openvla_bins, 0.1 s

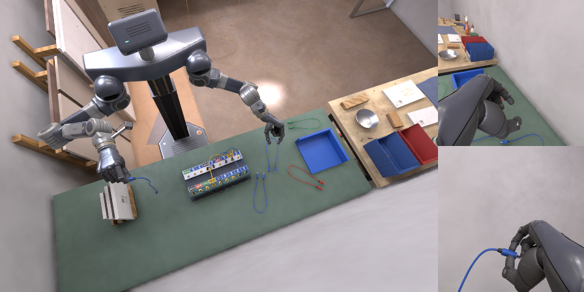R -313 127 690, 43 86 29, 25 19 -95, 1, tips 18 35 106, 20 57 108, 6 45 62, -10 43 56, -22 42 51. L 254 -20 920, 3 94 34, -100 4 -3, 14, tips 15 -26 124, 15 -67 125, 6 -43 74, -10 -41 66, -22 -39 59. Base. Camera 2131, 1 -35 -94

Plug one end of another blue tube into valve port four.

127 127 128 128 128 128 0 128 128 128 128 128 128 128 128 128 128 128 128 128 128 128 128 128 128 128 128 128 37 128 128 128 128 128 128 128 128 128 128 128 128 128 128 128 128 128 128
